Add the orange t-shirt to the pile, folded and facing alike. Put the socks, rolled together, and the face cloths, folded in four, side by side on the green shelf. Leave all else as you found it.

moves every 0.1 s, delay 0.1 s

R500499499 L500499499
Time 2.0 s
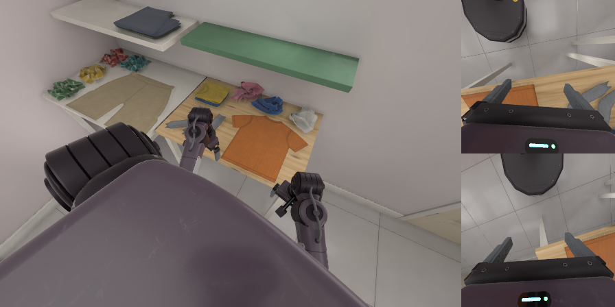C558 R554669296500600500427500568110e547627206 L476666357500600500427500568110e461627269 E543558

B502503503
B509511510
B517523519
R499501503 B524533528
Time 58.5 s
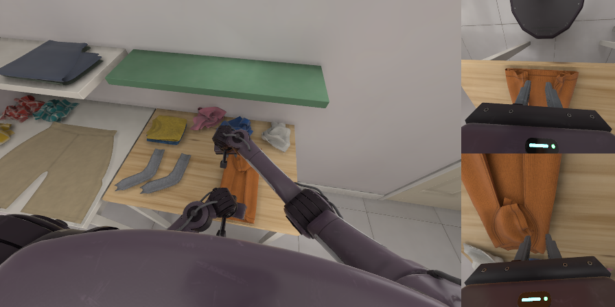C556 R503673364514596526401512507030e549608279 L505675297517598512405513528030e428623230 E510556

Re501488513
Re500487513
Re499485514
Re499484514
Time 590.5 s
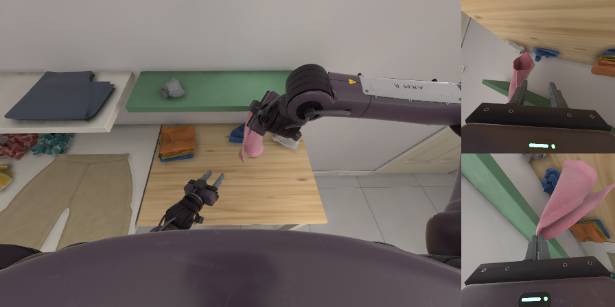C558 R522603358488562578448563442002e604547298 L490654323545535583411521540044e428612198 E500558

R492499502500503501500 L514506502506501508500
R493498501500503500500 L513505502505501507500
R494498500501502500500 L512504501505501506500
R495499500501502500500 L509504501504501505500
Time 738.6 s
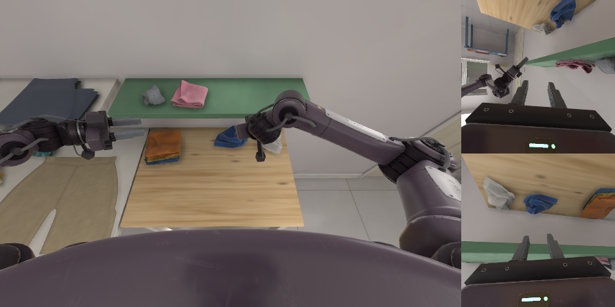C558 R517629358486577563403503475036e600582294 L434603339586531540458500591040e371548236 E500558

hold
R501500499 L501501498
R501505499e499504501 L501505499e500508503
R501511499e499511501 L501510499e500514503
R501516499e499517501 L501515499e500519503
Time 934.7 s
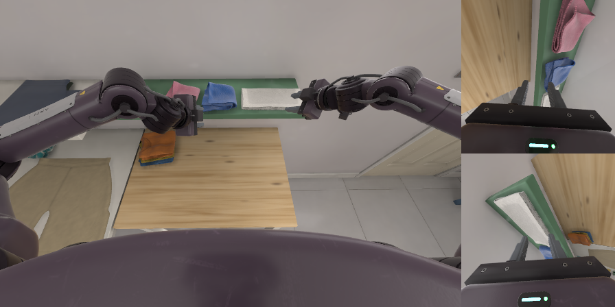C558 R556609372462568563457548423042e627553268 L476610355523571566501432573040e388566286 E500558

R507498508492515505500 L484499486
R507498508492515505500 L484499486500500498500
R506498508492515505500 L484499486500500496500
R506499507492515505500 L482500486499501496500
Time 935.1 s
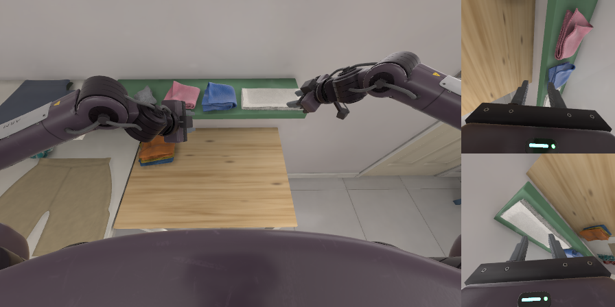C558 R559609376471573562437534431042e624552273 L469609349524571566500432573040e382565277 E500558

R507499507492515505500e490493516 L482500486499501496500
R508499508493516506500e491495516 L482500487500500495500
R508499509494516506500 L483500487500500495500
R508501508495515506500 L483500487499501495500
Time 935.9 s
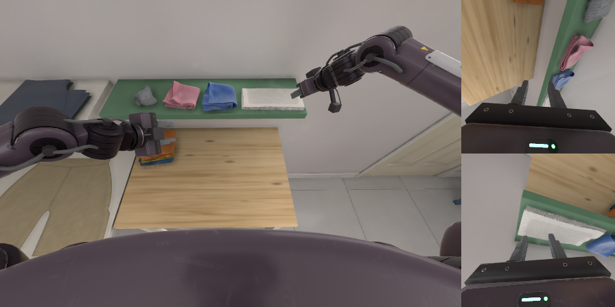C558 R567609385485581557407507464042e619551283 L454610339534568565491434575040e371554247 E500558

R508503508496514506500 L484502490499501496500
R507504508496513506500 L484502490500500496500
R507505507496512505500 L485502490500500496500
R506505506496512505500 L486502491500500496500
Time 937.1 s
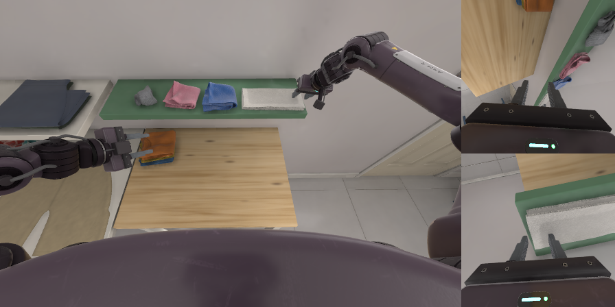C558 R573621395491586550401488504042e611554292 L437613330544564563484437576040e373541224 E500558

L501499498
hold
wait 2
R500499500 L501499500
hold
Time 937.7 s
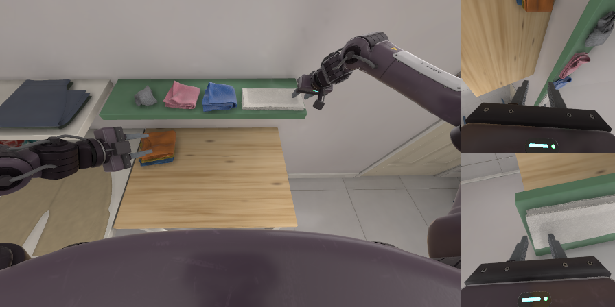C558 R573621395491586551401488504042e611554292 L437613330544564563484437576040e373541224 E500558

hold
hold
R501499498
R501500498
R500502498
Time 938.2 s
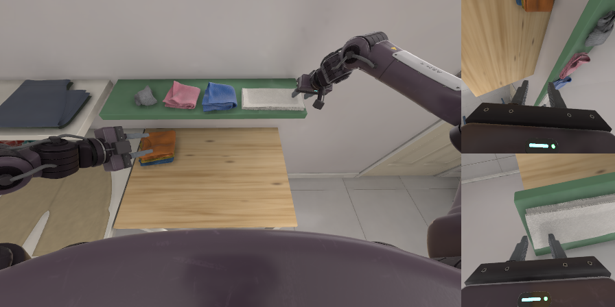C558 R573621395491586551401488504042e611554292 L437613330544564563484437576040e373541224 E500558

R499503498
R498502497
R499501497
hold
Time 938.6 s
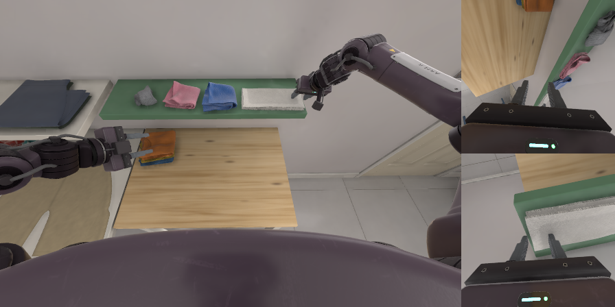C558 R573622395491586551401488504042e611555292 L437613330544564563484437576040e373541224 E500558

hold
R500500499
R500501499
R500502499
R501503498
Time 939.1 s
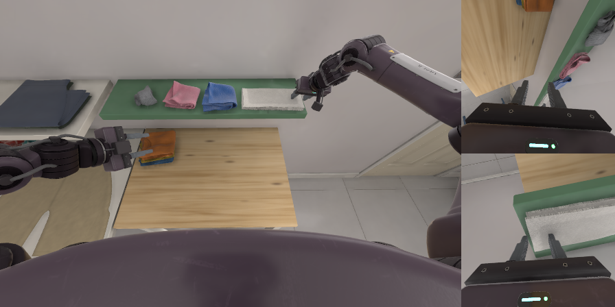C558 R573622395491586551401488504042e611555292 L437613330544564563484437576040e373541224 E500558

R500503498
hold
hold
hold
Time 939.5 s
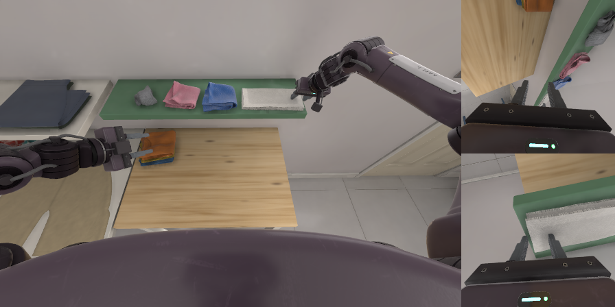C558 R573623395491586551401488504042e611555292 L437613331544564563484437576040e373541224 E500558

R500502498499500500494
hold
R499502498500500500488
R498502498
R497502498499500500482
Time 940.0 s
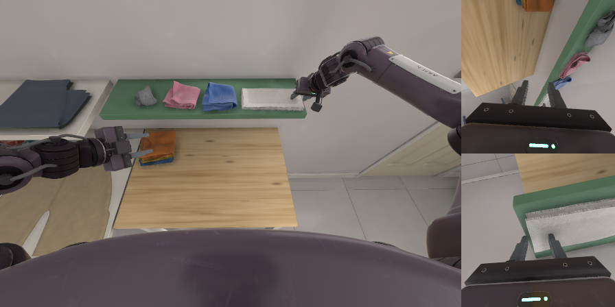C558 R572623395491585551401488504036e611555292 L437613331544564563484437576040e373541224 E500558

R499502499499500500500
R500502499500500500492
R500503498
R500503498499500500493
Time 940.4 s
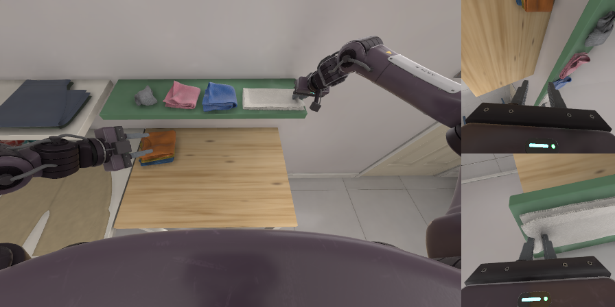C558 R571623395491585551401487504018e611555293 L437613331544564563484437576040e373541224 E500558

R499503498
R500503498499500499495
R499503498
hold
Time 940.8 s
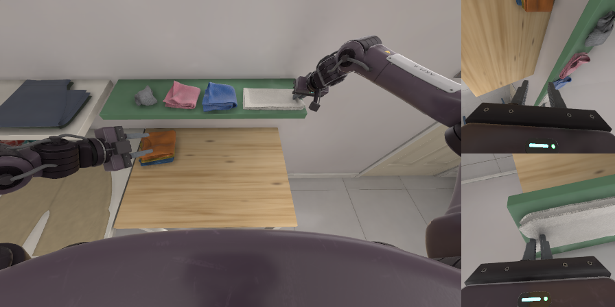C558 R571623395491586551401487504008e610555293 L437613331544564563484437576040e373541225 E500558

R500503498
R499503498
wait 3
R500499499500500499500
R499498498499499497500
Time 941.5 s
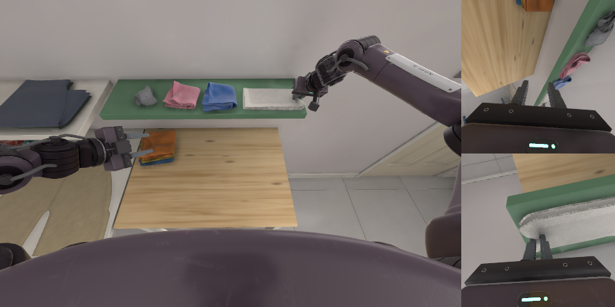C558 R570622395492586551401488504008e610555294 L437613331544564563484437576040e373541224 E500558

R499496498499499495500
R499494499500500495500
R499492499500500495500
R500490498500500494500
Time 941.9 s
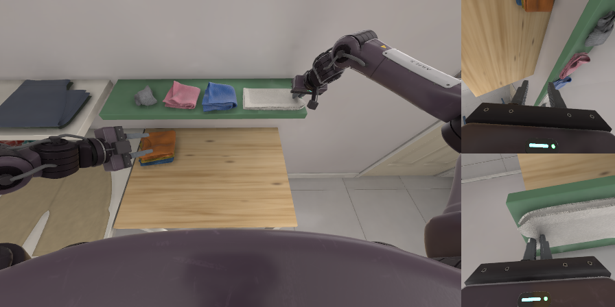C558 R570621395497586550400494504007e608554295 L437613330544564563484437576040e373541224 E500558

R499490498500500494500
R498490499499500494500
R498490499499500493500
R498489499500500492500
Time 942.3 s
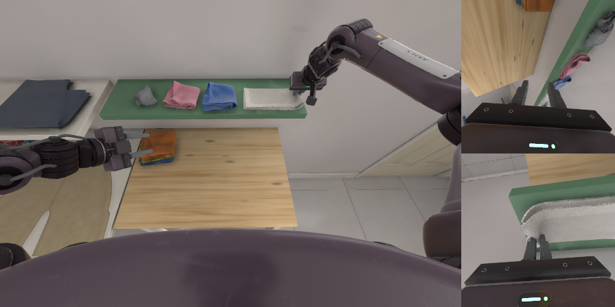C558 R569616395505587549400504503007e605552297 L437613330544564563484437576040e373541224 E500558

R497488499500500492500
R496488498500500492500
R495487498500500492500
R494486499500500492500
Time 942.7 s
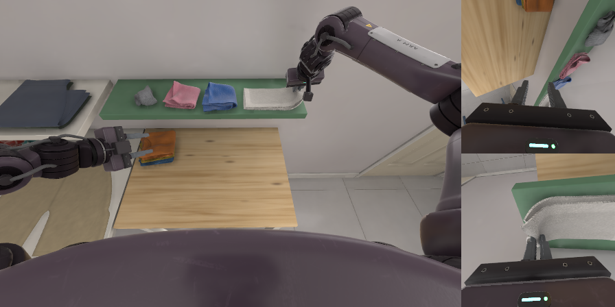C558 R567612395516586549401516503007e601548300 L437613330544564563484437576040e373541224 E500558

R492487499499500492500
R490488498499500492500e477486512
R488489498500500491500e476483510
R487489498500500491500e474482509
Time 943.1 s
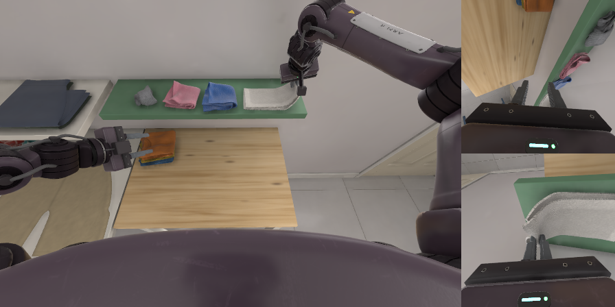C558 R563606395526583548404528503007e593544304 L437613330544564563484437576040e373541224 E500558

R485491498500500492500e471482509
R482491499500500493500e468485509
R478492499500500493500e466487507
R477493499500500493500e463489507
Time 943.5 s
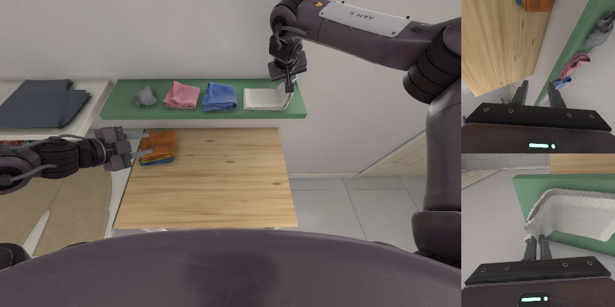C558 R555602395536580549408540503007e582536308 L437613330544564563484437576040e373541224 E500558

R477496498500500494500e463492506
R478498498500500495500e464494504
R480503498500500496500e466497503
R482505499500500498500e469499502
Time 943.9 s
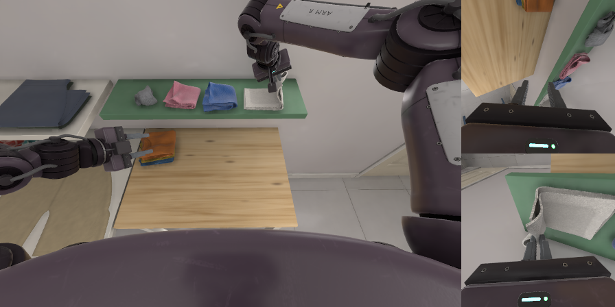C558 R545601395543576548412548503007e567531310 L437613330544564563484437576040e373541224 E500558

R483509499500500498500e470503501
R484510499500500498500e472508502
R485511498500500498500
R487510498
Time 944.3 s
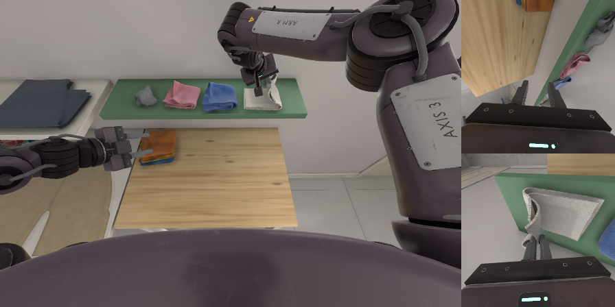C558 R537605395545575548414551503007e555532311 L437613330544564563484437576040e373541224 E500558

R489510499500500499500
R490510499
R492510498500500499500
R493510498
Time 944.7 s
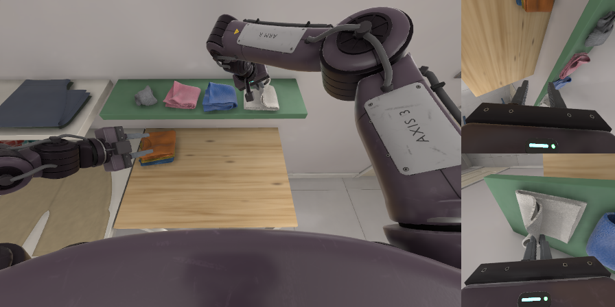C558 R531610395547574548415552503007e548536311 L437613330544564563484437576040e373541224 E500558

R494509498
R496508498
R498504498
hold
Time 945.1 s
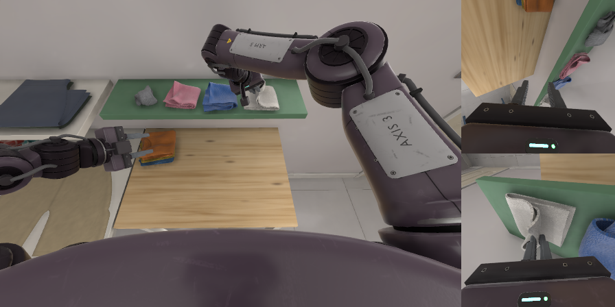C558 R528614395547574548415553503007e544540311 L437613330544564563484437576040e373541224 E500558

hold
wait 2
R503500498
R504500498
hold
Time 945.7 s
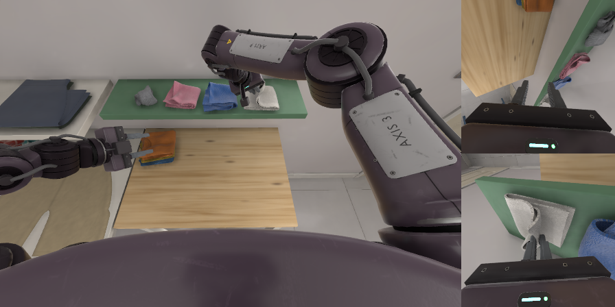C558 R529615395547574548415553503007e544540311 L437613330544564563484437576040e373541224 E500558

hold
hold
R500497498500500499500
R498496498
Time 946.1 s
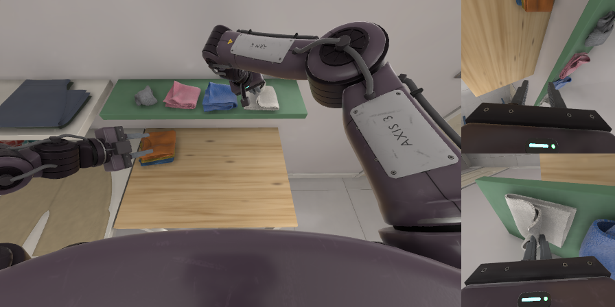C558 R529614395547574548415553503007e545540311 L437613330544564563484437576040e373541224 E500558

R497496498
R497495498
R497496498499501500500
R496497498
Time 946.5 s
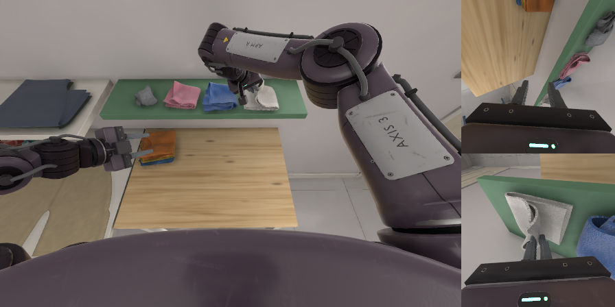C558 R527613395548574548415553503007e543540311 L437613330544564563484437576040e373541224 E500558

R495500498
R495502499
R496503499499501500500
R496504498
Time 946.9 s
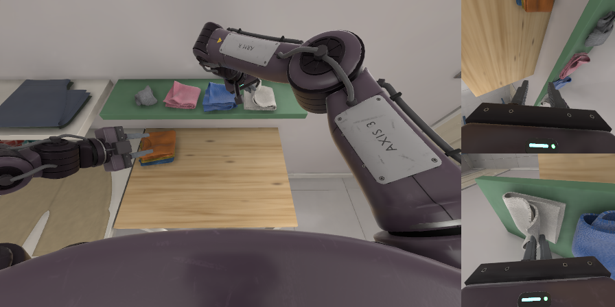C558 R524613396548574546415553503007e538542310 L437613330544564563484437576040e373541224 E500558

R496504498
R497504498
R499503498
R500503497
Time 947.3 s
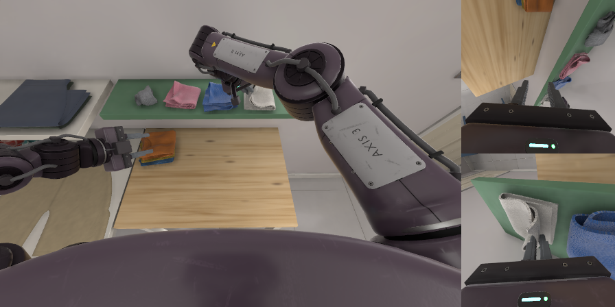C558 R522615396549575545416553503007e534545309 L438613330544564563484437576040e373541224 E500558

hold
hold
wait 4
R503499497
hold
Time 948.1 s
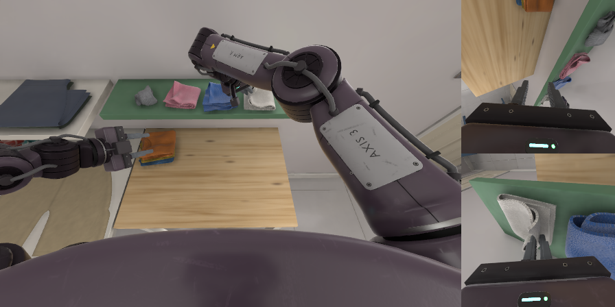C558 R522616396549575546416553503007e533546309 L438613330544564563484437576040e373541224 E500558

hold
hold
R501499497500500500525
hold
hold
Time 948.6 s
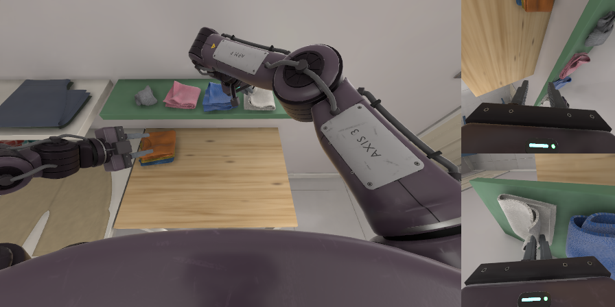C558 R522616396549575546416553503007e533546309 L437613330544564563484437576040e373541224 E500558

hold
hold
hold
hold
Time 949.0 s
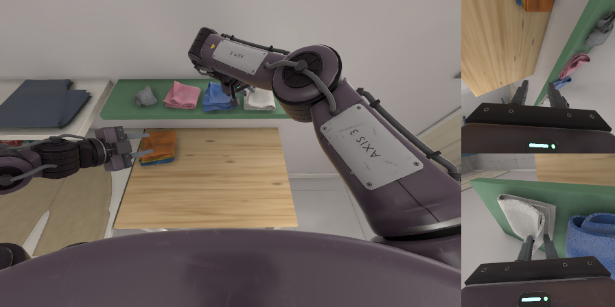C558 R522616396549575545416553503029e533546309 L437613330544564563484437576040e373541224 E500558

hold
R501499498
R500499498
R500498497
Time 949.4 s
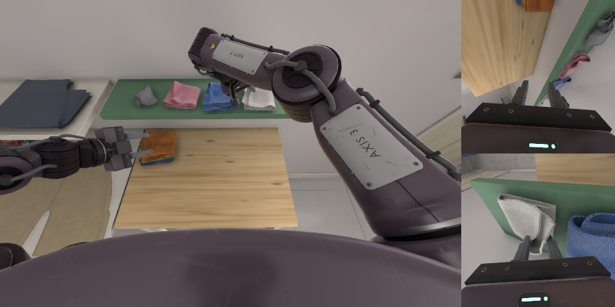C558 R521616396549575545416553503032e533546309 L437613330544564563484437576040e373541224 E500558

R501498497
R501498497
R501498497
R500497497
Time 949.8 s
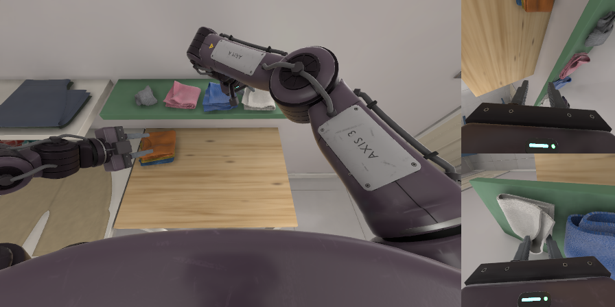C558 R521616396549575545416554503032e532546309 L438613330544564563484437576040e373541224 E500558

R499495496
R498493495
R496491493
R494489492
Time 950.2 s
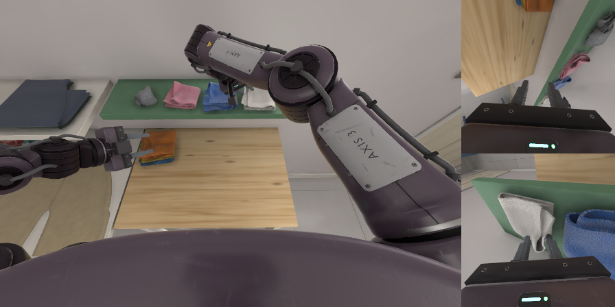C558 R520614395549574546416553503032e531546308 L438613330544564563484437576040e373541224 E500558

R493486492
R494485491e492489494
R496485489e494485495
R498484487e498484496
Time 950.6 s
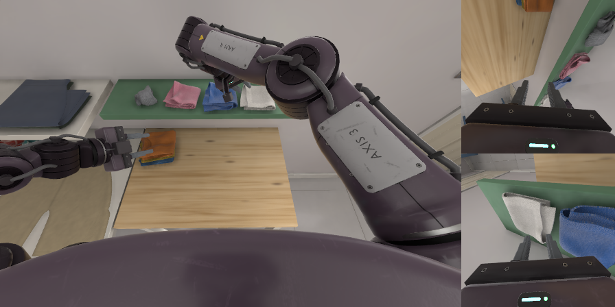C558 R516609393549575546415553503032e530541307 L438613330544564563484437576040e373541224 E500558

R501485485e502482497
R504486484e505480497
R506488483e507480497
R506491486e505486498
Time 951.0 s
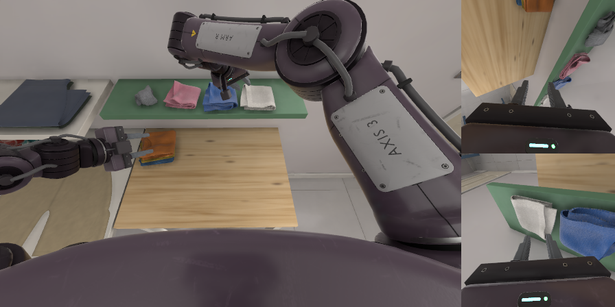C558 R515602387549574546416553503032e532531306 L438613330544564563484437576040e374541224 E500558

R504496492
hold
hold
hold
